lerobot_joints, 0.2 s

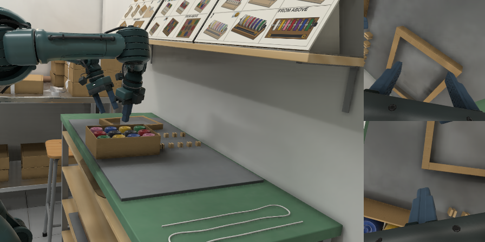R joints 96 21 -107 84 -74 64 -52, 499 -21 80, -1 25 -97, 94 34 8, 0. L joints 86 47 -94 106 -100 60 -104, 503 132 86, 29 -32 -90, -21 90 -38, 77. Torso joints 388. Base. Camera -95 -1114 369, 60 77 -22, 79 -60 9
{"right_j1.pos": 96.3, "right_j2.pos": 20.8, "right_j3.pos": -106.6, "right_j4.pos": 84.2, "right_j5.pos": -74.3, "right_j6.pos": 64.1, "right_j7.pos": -51.6, "right_grip.pos": 0, "left_j1.pos": 86.1, "left_j2.pos": 47.5, "left_j3.pos": -93.9, "left_j4.pos": 106.4, "left_j5.pos": -99.9, "left_j6.pos": 59.5, "left_j7.pos": -103.5, "left_grip.pos": 70, "t1.pos": 387.6, "forward.pos": 0.0, "left.pos": 0.0, "turn_left.pos": 0.0}

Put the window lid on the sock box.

{"right_j1.pos": 93.7, "right_j2.pos": 18.1, "right_j3.pos": -105.4, "right_j4.pos": 75.5, "right_j5.pos": -72.2, "right_j6.pos": 63.6, "right_j7.pos": -49.7, "right_grip.pos": 0, "left_j1.pos": 85.1, "left_j2.pos": 47.7, "left_j3.pos": -92.9, "left_j4.pos": 102.9, "left_j5.pos": -95.9, "left_j6.pos": 60.1, "left_j7.pos": -100.4, "left_grip.pos": 72, "t1.pos": 387.6, "forward.pos": 0.0, "left.pos": 0.0, "turn_left.pos": 0.0}
